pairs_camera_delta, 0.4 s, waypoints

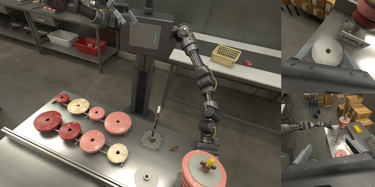R -56 -364 785, 61 79 5, -44 39 -81, 110. L 347 391 841, -13 98 -15, -99 -13 2, 95. Base. Camera 841, 9 -75 -66

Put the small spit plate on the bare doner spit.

R: position x=+0 y=+0 z=+0 | L: position x=+1 y=-13 z=-11 rotation rx=+0.0 ry=-0.1 rz=+0.0 grip=-10
